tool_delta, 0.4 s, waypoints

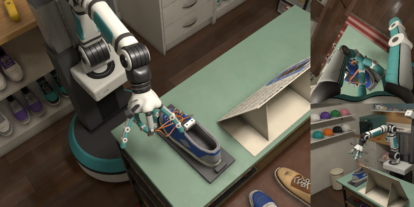R -92 916 536, 10 85 -52, -26 52 81, 2, tips 0 -7 132, 94 -30 143, 5 5 131, -8 9 135, -93 -30 143. Base. Camera 1114, -7 81 58, 100 8 0

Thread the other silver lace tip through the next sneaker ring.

R487488501499499494498t500502498i500500500m499500499r505496496l500500500 B500500500
